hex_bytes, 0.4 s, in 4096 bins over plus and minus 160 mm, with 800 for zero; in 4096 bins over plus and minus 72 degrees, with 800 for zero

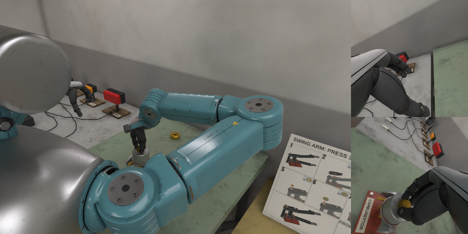R -116 485 696, 1 100 -1, -49 1 87, 15, tips 17 30 124, 22 60 125, 4 60 125. L -347 420 874, 29 95 13, -17 19 -97, 76, tips 15 -1 125, 21 -92 125, 4 -92 125. Base. Camera 1460, 0 47 88, 100 -1 0

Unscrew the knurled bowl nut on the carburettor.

7F37F97FC7FE7F640BFFF800800800800800800800800800800800800800800800360800800800800800800800800800800800800
